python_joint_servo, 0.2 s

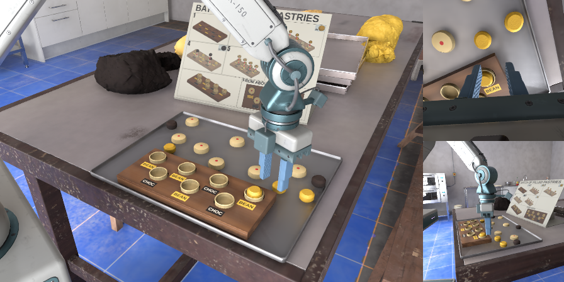R joints 6 39 -18 102 17 42 -30, 549 -171 63, 0 0 -100, -5 -100 0, 36. Torso joints 457. Base. Camera 107 -513 477, 55 65 -52, 76 -65 0
arm.servo_j([0.100, 0.676, -0.320, 1.778, 0.305, 0.734, -0.531])
arm.gripper.move(0.036)
torso.move(0.457)
base.move(0.000, 0.000, 0.000)

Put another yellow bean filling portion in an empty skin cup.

arm.servo_j([0.169, 0.782, -0.279, 1.583, 0.270, 0.813, -0.657])
